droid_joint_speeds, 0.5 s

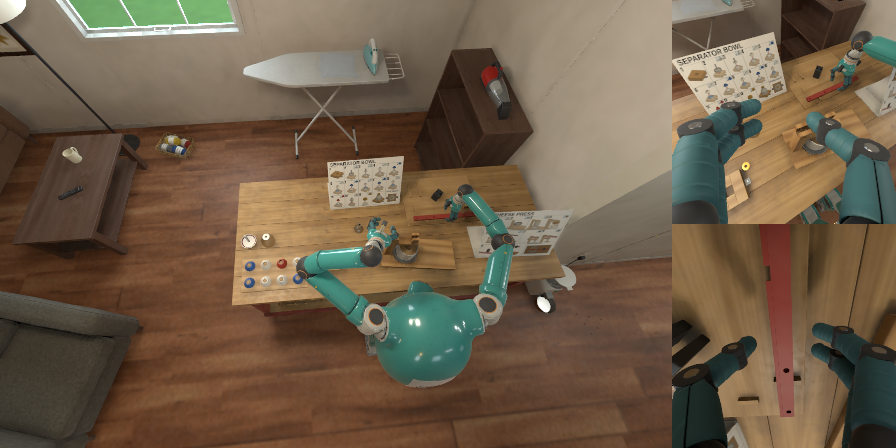R joints 87 55 -70 59 91 -88 -157, 600 -315 932, -1 1 -100, -100 0 1, 56, tips 0 -37 145, 12 36 146, -12 36 146. L joints 97 72 -12 127 95 -99 141, 377 152 1333, 71 -41 -57, -50 -87 0, 45, tips 0 32 145, 12 -31 147, -12 -30 147. Torso joints 471. Base. Camera -71 399 2351, 42 -5 -91, -9 -100 1

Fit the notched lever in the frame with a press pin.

[-0.03, -0.01, 0.00, 0.00, -0.02, 0.04, 0.00, 0.64, 0.000, 0.011, 0.000, 0.000, -0.011, 0.000, 0.000, -0.011, 0.000, 0.00, 0.00, 0.00, 0.00, 0.00, 0.00, 0.00, 0.64, 0.000, 0.000, 0.000, 0.000, 0.000, 0.000, 0.000, 0.000, 0.000, 0.000, 0.000, 0.000, 0.000]
